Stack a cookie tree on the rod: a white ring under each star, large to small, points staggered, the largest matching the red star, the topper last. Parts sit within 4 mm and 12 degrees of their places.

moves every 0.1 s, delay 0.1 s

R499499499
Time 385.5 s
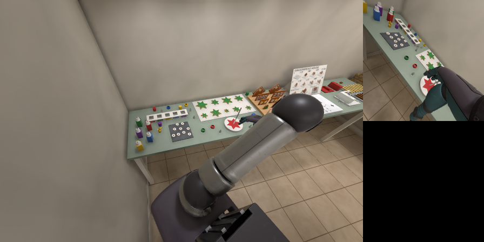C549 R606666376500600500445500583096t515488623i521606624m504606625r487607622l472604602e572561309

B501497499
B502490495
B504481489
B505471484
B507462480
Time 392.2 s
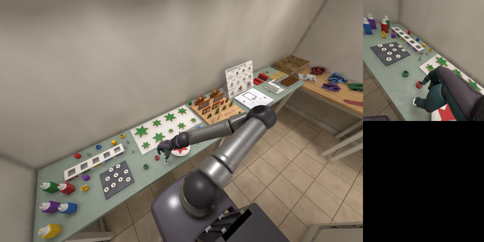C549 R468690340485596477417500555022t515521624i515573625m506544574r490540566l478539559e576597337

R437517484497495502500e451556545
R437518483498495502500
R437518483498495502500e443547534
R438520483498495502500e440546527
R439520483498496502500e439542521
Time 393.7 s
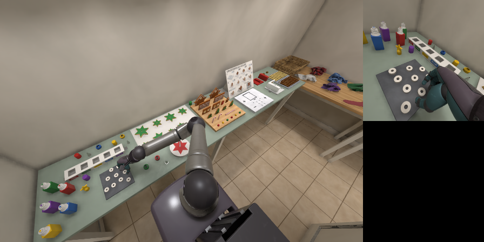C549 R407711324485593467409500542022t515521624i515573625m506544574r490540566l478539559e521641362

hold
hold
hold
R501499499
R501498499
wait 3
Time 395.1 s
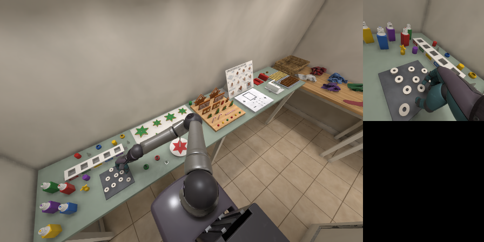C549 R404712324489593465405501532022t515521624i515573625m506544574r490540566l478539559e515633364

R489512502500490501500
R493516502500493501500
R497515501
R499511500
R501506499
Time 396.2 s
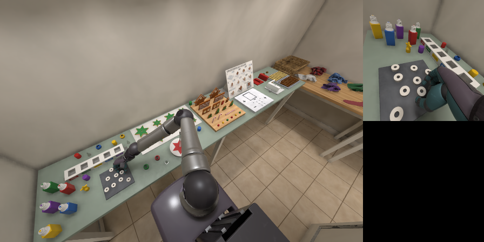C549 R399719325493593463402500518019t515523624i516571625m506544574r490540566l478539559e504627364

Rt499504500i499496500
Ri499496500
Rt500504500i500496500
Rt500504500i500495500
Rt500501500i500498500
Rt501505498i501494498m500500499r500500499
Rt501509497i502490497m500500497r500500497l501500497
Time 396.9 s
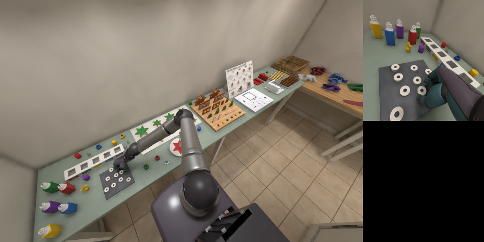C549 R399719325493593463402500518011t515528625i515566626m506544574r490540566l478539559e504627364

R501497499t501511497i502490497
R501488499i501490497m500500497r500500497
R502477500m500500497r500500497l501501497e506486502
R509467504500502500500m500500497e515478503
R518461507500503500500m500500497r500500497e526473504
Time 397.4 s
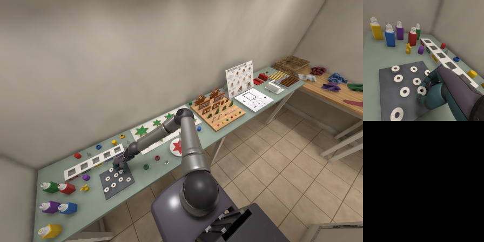C549 R399717325493593463402500518010t515529624i515564625m506544571r490540562l479539556e504625364

R531457514500505500500m500500497r500501497l500500498e538467502
R542459519500507500500e551465500
R550462523500509500500m500500497r500501497l500501498e559465496
R554464524500510500500e560467490
R555468524500510499500e562468486
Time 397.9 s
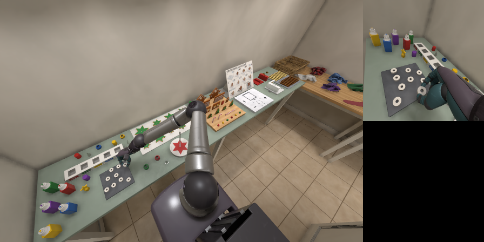C549 R412699332490593464403499526010t515529624i515564625m507544566r490541558l479540552e521612365

R556470525500511499500m500501498r499501499l500501499
R556470525500511500500
R556472525500512500500
R556473525500512500500e562479466
R556473526500512500500
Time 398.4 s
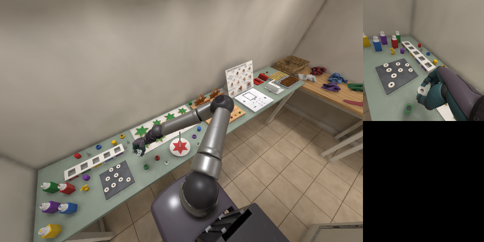C549 R435685343484593467409499542010t515529624i515564625m507545563r490542556l478542551e548598356

R557474526499512500500
R557474526499512499500
R557474525500512499500
R557474526500512500500
R557475526500511500500
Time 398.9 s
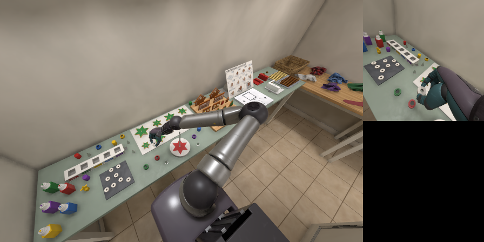C549 R459674355479593470418500558010t515529624i515564625m507545563r490542556l478542551e574594338

R557477526500511500500
R558479527500510500500e535523453
R557482527500509500500e532535457
R552487524500507500500e527554465
R544493521500505500500e519566475
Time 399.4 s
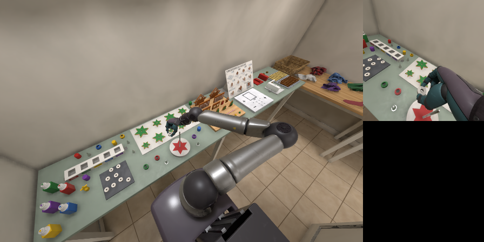C549 R484664368474593474429500570010t515529624i515564625m507545563r490542556l478542551e592601317

R530498514500503499500
R517500508
R507500503
Re499520501
hold
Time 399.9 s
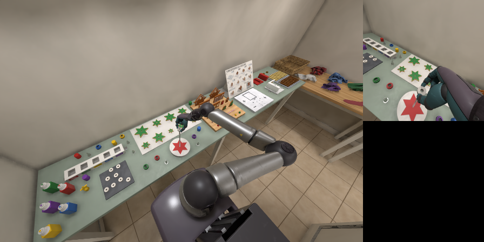C549 R496663374473593475432500573010t515529624i515564625m507545563r490542556l478542551e597618309

R500500500
hold
R500500499
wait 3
R499500499
R498500499
hold
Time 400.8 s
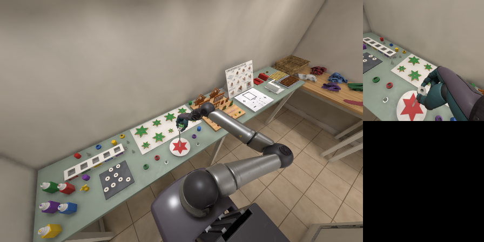C549 R497662374473593475432500573010t515529624i515564625m507545563r490542556l478542551e597622310

R498500499
hold
hold
R498506498
R498512497
R498516497
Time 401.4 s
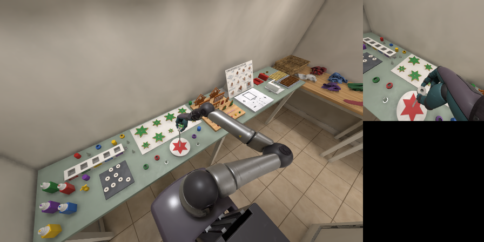C549 R496663374473593475432500573010t515529624i515564625m507545563r490542556l478542551e597622310

R498517498e499515499
R499518499e498522499
R499521499e497534497
R499526499e491554496
R499524499e485570493
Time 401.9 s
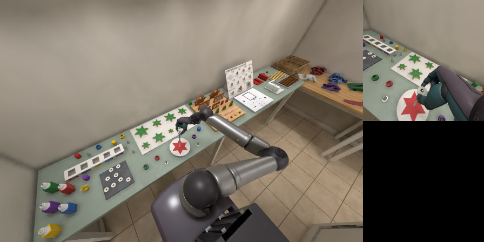C549 R496671374473593475432500573010t515529624i515564625m507545563r490542556l478542551e596630309

R499516499500501500500e486555494
Re491530497
hold
hold
hold
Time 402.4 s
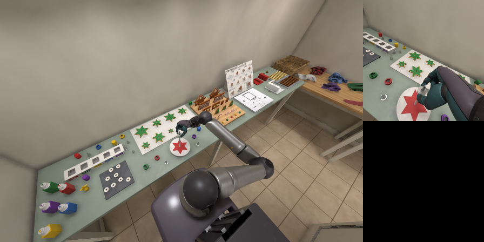C549 R496677374472593475433500574010t515529624i515564625m507545563r490542556l478542551e592649307

R499505499500503500500
R499511499500506500500
R499522499500510500500
R499531499500511500500
R499540499500511500500e502507485
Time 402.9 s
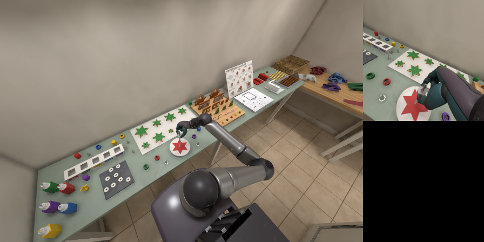C549 R496680374472593476436500577010t515529624i515564625m507545563r490542556l478542551e592650305

R499545499500510500500e505496489
R499548498501509500500e507487494
R500549498501509500500e505485500
R500547499500509500500e504486504
R500544499500508500500e502488508
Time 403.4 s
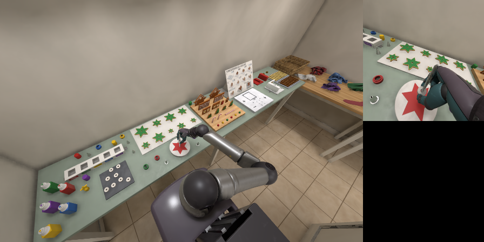C549 R496700374468593481450500586010t515529624i515564625m507545563r490542556l478542551e594649302

R500535499500506500500e501488510
R500526499e501488511
R500515499500502499500e501488510
Re500489509
hold
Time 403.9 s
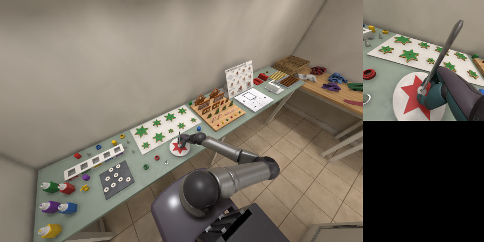C549 R496714374466593483457500590010t515529624i515564625m507545563r490542556l478542551e594644306

hold
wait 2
Rt501506499i501496499
Rt499500500i500499500
Rt500498500i500502500
Rt500496500i500504500
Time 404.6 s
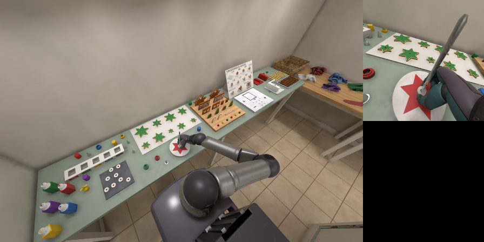C549 R496715374467593484457501590011t515529624i515565625m507545563r490542556l478542551e594643307

Rt500489500i500511500m500500502r500499502l500499501
Rt500478500i500523500m500499507r501497503l501497503
Rt500476500i500524500m500498508r500499506l501498505
Rm500499507r500500504
Rm500500504r500499503l500500502
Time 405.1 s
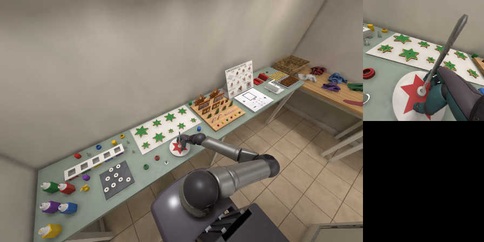C549 R496715374467593484457501590047t515504625i515590625m507543570r490540561l479539555e594643307

Ri500502500m500500503r500500502l500500502
Rr500500502
Rr500500502
R501496500501502500500r500500502l500500502e502495500
R502489500501504500500r500500502e504486501
R504483501500506500500e505481501
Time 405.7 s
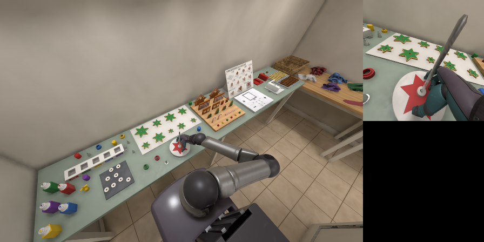C549 R496715374467593484458500591054t515500624i515594625m507543574r490540565l478539558e595642307

R504481501500506500500l501500501e504482500
R503485501500505500500e503488499
R502491500
hold
hold
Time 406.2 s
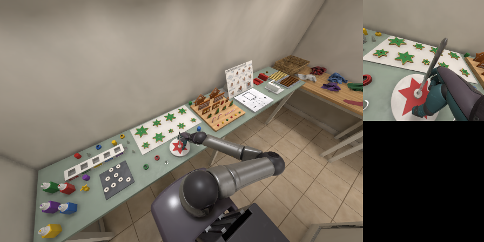C549 R497709375466593487464500593054t515500624i515594625m507543574r490540566l479539559e596636307

hold
Re500496502
R499500499e499475514
Re496457525
Re493445533
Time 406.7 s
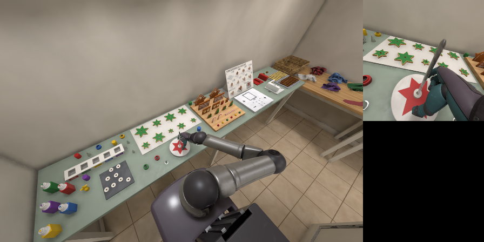C549 R498709375466593487465500594054t515500624i515594625m507543574r490540566l479539559e596634308

Re489445531
Re486452528
Re485460524
Re485465521
Re485472518
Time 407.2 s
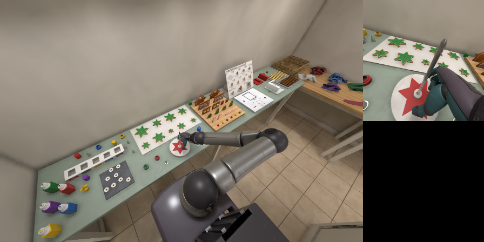C549 R498709374466593487465500594054t515500624i515594625m507543574r490540566l479539559e591612320

Re486475516
Re485479515
Re487480513
Re487483512
Re487484511
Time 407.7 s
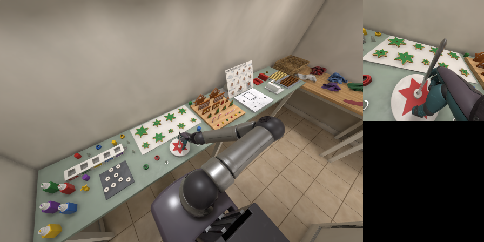C549 R498709374466593487464500593054t515500624i515594625m507543574r490540566l479539559e585602327

Re488484510
Re486484511
Re485484511
Re485484511
Re482484512
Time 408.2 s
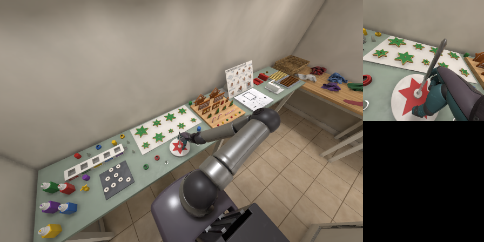C549 R498708374466593487465500593054t515500624i515594625m507543574r490540566l479539559e580595332

Re480483513
Re484486510
hold
hold
R500499499
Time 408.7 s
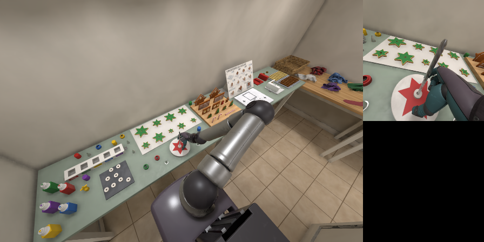C549 R498708374466593487465500594054t515500624i515594625m507543574r490540566l479539559e573589336

hold
hold
R502489500
R505477503
R507462510500499500500
R506454518500498500500
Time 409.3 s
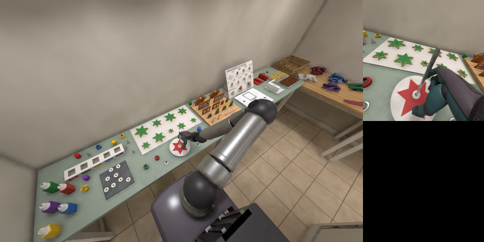C549 R499704375466593487465500594054t515500624i515594625m507543574r490540566l479539559e573586334

R501453532500497501500
R494459544500497501500
R485470553500497500500
R474480556500496500500
R463488553500496500500
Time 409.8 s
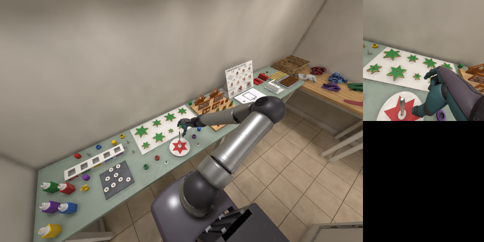C549 R497687392466593485461500592054t515500624i515594625m507543574r490540566l479539559e573578329

R454493548501496501500
R446497537501496500500
R439500526501496500500
R435501515501496500500
R433502508501495500500
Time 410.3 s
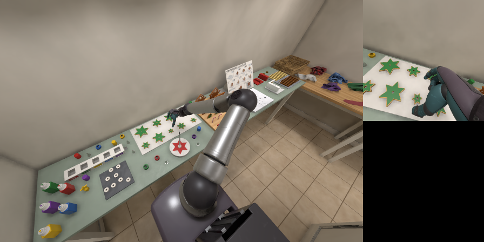C549 R475685409467593483455500589054t515500624i515594625m507543574r490540566l479539559e558582345

R433505501501496500500
R432508497501496500500
R433512494501496500500
R435516493500496500500
R437522493500496500500
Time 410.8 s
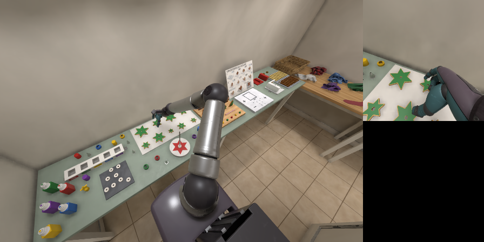C549 R447689410468593481449500586054t515500624i515594625m507543574r490540566l479539559e534583355

R440527494500496500500
R443534496501497501500
R449539498501497501500
R458540499
R469536500
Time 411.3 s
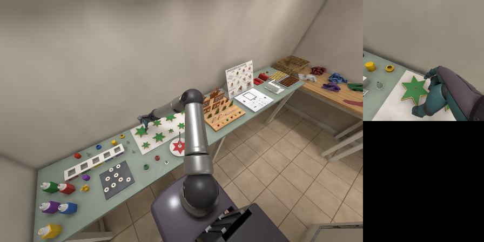C549 R422703408469593479444500583054t515500624i515594625m507543574r490540566l479539559e512594361

R481525500501499500500
R491514500
R497506500
R499503499500500500500
R500501499
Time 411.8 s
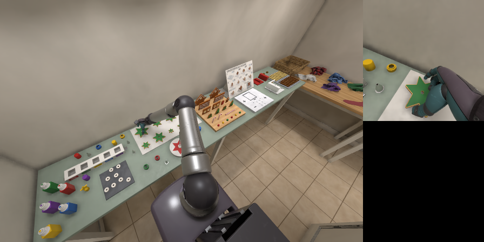C549 R415712408469593479443499582054t515500624i515594625m507543574r490540566l479539559e504604363

hold
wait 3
R502499499
R502498500
hold
hold
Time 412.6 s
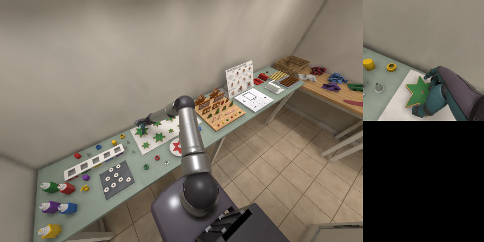C549 R415712408469593479443499582054t515500624i515594625m507543574r490540566l479539559e504604363

R501499499
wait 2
R501502502
R501506505
R501509507
R500511506500501500500
R500512504
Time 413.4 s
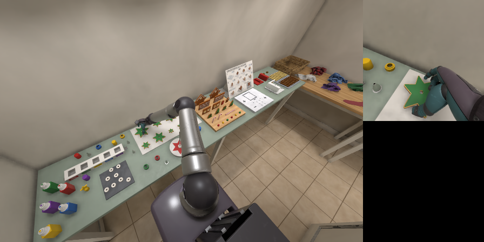C549 R415713409469593479443500582054t515500624i515594625m507543574r490540566l479539559e504607363

R500513501
R501511500
R501509499
R500505500
hold
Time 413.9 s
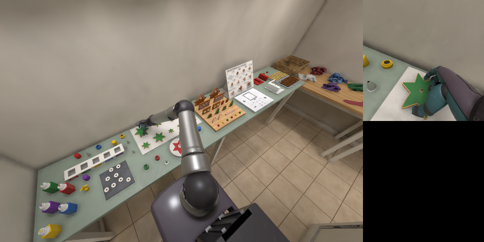C549 R415718411469593479444500583054t515500624i515594625m507543574r490540566l479539559e504612364

hold
hold
R501500499t500506500i500494500
hold
Rt500506500i500494500
Rt500506500i500494500
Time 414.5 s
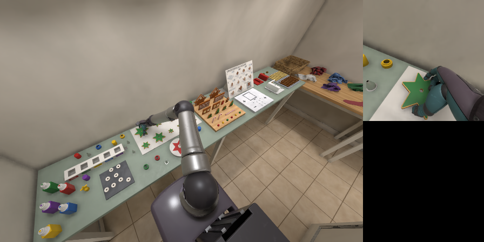C549 R415719411469593479444500583049t515502624i515589625m507543574r490540566l479539559e503613364

Rt500503500i500497500
Rt499508501i500494501m500500499r500500499l500500499
Rt500512500i501489500m500500497r500500497l500500497
Rt500514500i501488500
R500495499t500514500i501488500m500500497r500500497l501500497
R501485499m500500497r500500497
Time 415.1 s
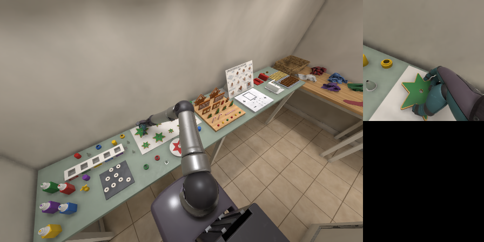C549 R415719411469593479444500583046t516504624i515586625m507543571r490540563l479539557e503613364

R505471497m500500497r500500497l501501498
R514459493m500500497r500500497l500501498
R524452488
R533451484i501487499m500500497r500501497l500500498
R540452482
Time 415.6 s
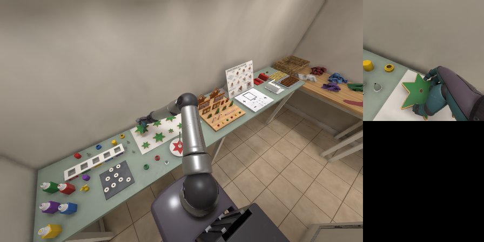C549 R421705408469593480444499583046t515504624i515587626m507543567r490540559l479540554e507600362

R543454480m500500497l500501498
R545456478
R547459477t501513500i500488500m500501498r499501499
R548460477
R549462477
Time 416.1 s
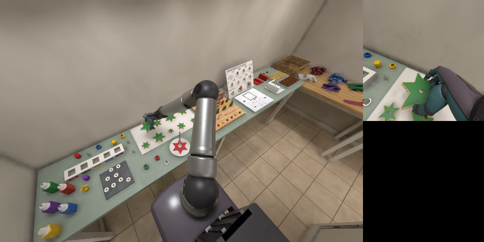C549 R437688401469593480444499583046t515504624i515587625m507544563r490541557l478541551e524580355

R550463476m500501500r500502499l500501499
R550465476e555479466
R551466475
R553469475
R554472475
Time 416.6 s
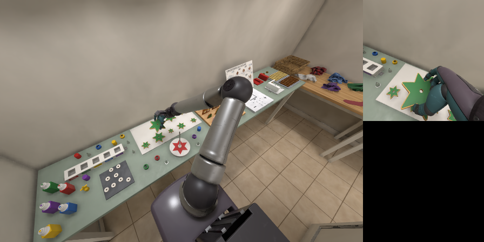C549 R460671390469593480444499583047t515504624i515587625m507545563r490543556l478542551e547568341

R555475474
R556480473
R557486473
R554494474
R547500477
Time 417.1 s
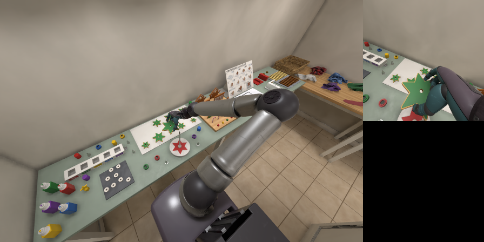C549 R484662380469593480444499583047t515504624i515587625m507545563r490543556l478542551e569565321

R535503483
R521503489
R510502495
R504501497
hold
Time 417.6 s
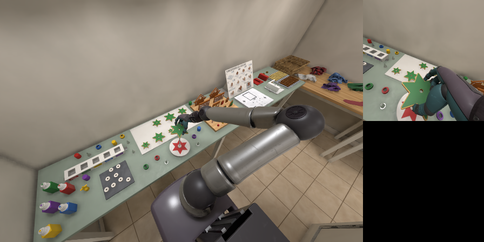C549 R496663374469593480444499583047t515504624i515587625m507545563r490543556l478542551e581569308

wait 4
R499500499
hold
R499501499
R499500499
hold
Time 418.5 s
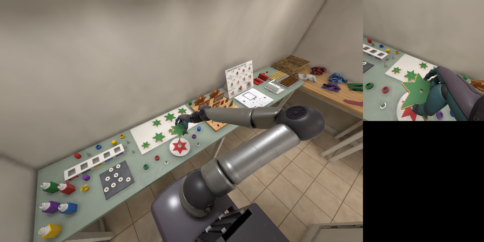C549 R497663374469593480444499583047t515504624i515587625m507545563r490543556l478542551e581570308

hold
R499505499
R499512500
R499516500
R500517499
R500517499
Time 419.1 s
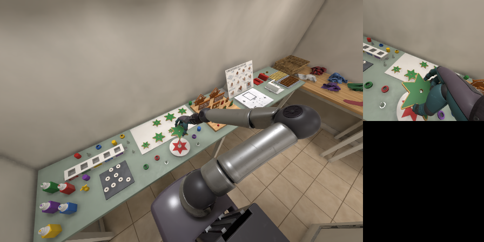C549 R496667374469593479444500583047t515504624i515587625m507545563r490543556l478542551e581571310

R500520499
R500528499
R500538499
R500547499
R499551500
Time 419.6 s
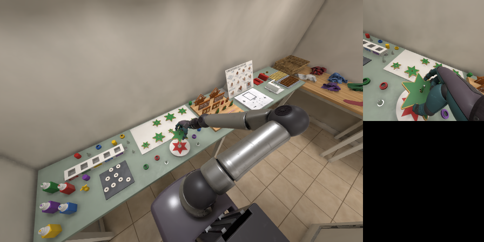C549 R496679374469593479444499583047t515504624i515587625m507545563r490543556l478542551e582577316

R499553499
R500553499
R500553499
R500550499
R500540499
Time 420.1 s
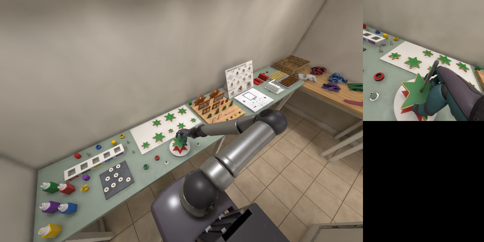C549 R496702374469593479444499583047t515504624i515587625m507545563r490543556l478542551e582592327

R500529499
R500516499
R500508499
hold
hold
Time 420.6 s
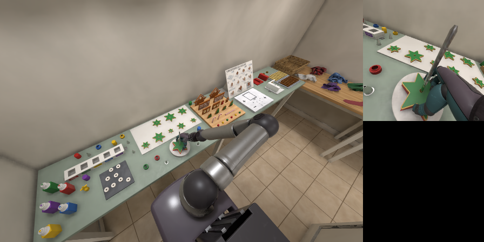C549 R496713374469593479444499583047t515504624i515587625m507545563r490543556l478542551e582602331

hold
Rt500510500i501490500
Rt500503500i500497500
Rt500499500i500501500
Rt500497500i500503500
Rt500495500i500505500
Rt500494500i500507500m500499505r500498504l500498504
Rt500498500i500505500m500499506r500499503l500499503
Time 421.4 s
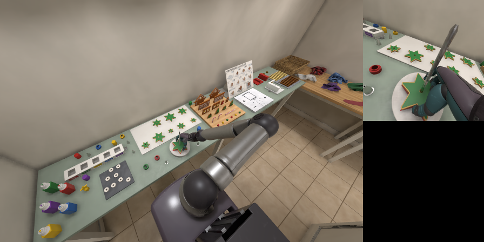C549 R496713374469593479444499583054t515500624i515592625m507545563r490543556l478542551e582602332

Ri500502500m500500506r500498507l501498506
R500498499m500500506r500500504l501500503
R502489500i500499500m500499505r500500504l500500503
R504478502r500500502l500500502
R508463505500498500500r500500502
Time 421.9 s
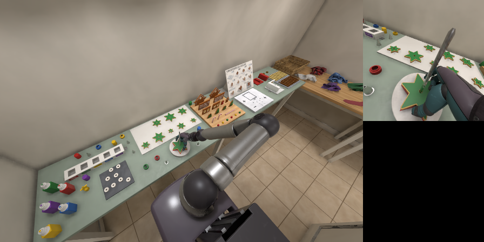C549 R497711374469593480444499583055t515499624i515595625m507543573r490541563l478540557e582602331

R511451508500497500500m500500501
R511441508500495500500r500499501l500500501e512474469
R507436506500494500500r500499501e509473469
R498435500500494500500e504471473
R487438492500493500500l501499501
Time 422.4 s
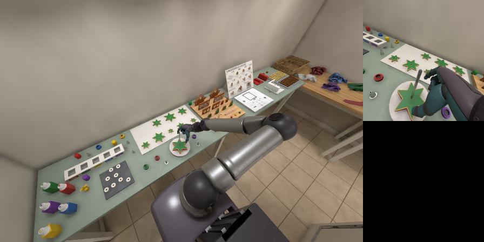C549 R500688378470593478439499579055t515499624i515594625m507543574r490540565l478540559e586591321

R473447481499493500500
R461459472499492500500
R453472465499492500500
R448482462500491500500
R446490460500491500500
